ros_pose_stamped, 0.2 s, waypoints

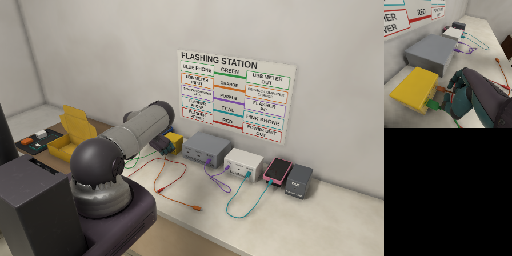R 641 283 975, 45 6 -89, 4 -100 -4, 4, tips 18 33 106, 18 61 108, 7 43 74, -10 40 66, -21 39 59. Base. Camera -258 -480 1723, 73 50 -47, 56 -83 -2
pose: {position: {x: 0.6412, y: 0.2832, z: 0.9746}, orientation: {x: -0.972, y: -0.016, z: -0.231, w: 0.026}}
gripper: {position: 0.0043}
thumb: {thumb_x: 0.0178, thumb_y: 0.0331, thumb_z: 0.1064}
index: {index_x: 0.0181, index_y: 0.0614, index_z: 0.1075}
middle: {middle_x: 0.0066, middle_y: 0.0433, middle_z: 0.0740}
ring: {ring_x: -0.0098, ring_y: 0.0399, ring_z: 0.0655}
little: {little_x: -0.0213, little_y: 0.0390, little_z: 0.0591}
base: {forward: 0.0000, left: 0.0000, turn_left: 0.000}

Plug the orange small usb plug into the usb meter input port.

pose: {position: {x: 0.6391, y: 0.2823, z: 0.9732}, orientation: {x: -0.973, y: -0.015, z: -0.231, w: 0.025}}
gripper: {position: 0.0044}
thumb: {thumb_x: 0.0176, thumb_y: 0.0337, thumb_z: 0.1064}
index: {index_x: 0.0180, index_y: 0.0613, index_z: 0.1075}
middle: {middle_x: 0.0066, middle_y: 0.0434, middle_z: 0.0742}
ring: {ring_x: -0.0098, ring_y: 0.0399, ring_z: 0.0658}
little: {little_x: -0.0209, little_y: 0.0392, little_z: 0.0589}
